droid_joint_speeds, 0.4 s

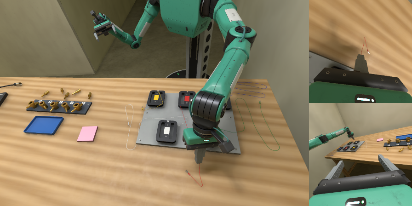R joints 26 27 8 114 -86 79 -26, 574 -230 185, 39 91 -16, 90 -41 -14, 110. L joints 89 43 -86 32 -98 73 -135, 800 629 57, 29 14 -95, 80 -58 16, 0. Torso joints 494. Camera 1004 724 586, -40 -55 -74, -71 70 -13

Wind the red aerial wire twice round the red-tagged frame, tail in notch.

[0.00, 0.00, 0.01, 0.00, 0.00, 0.00, 0.00, 0.00, 0.04, 0.13, 0.01, 0.00, 0.07, 0.33, 0.21, 0.99, 0.000]
